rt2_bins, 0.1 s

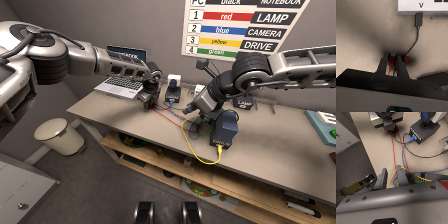R 413 -73 140, 33 47 -82, 81 -58 0, 26. L 560 107 19, 16 22 -96, 82 -58 0, 23. Base. Head 0 46. Camera 121 0 422, 70 0 -72, 0 -100 0

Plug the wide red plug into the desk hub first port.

0 128 128 128 128 128 128 194 126 126 127 128 128 128 202 128 128 128 128 128
